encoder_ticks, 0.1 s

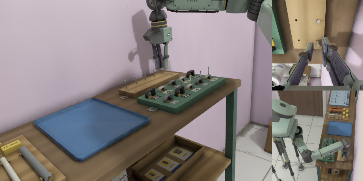R joints 64 108 -82 91 -71 98 -61, 731 -144 56, 0 0 -100, 100 1 0, 20. Torso joints 557. Base. Camera 150 525 268, 71 -62 -33, -68 -72 -13
2777,3279,1120,3086,1236,3160,1358,20,557,0,0,2048

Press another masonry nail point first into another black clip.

2778,3278,1120,3086,1234,3157,1358,19,557,0,0,2048
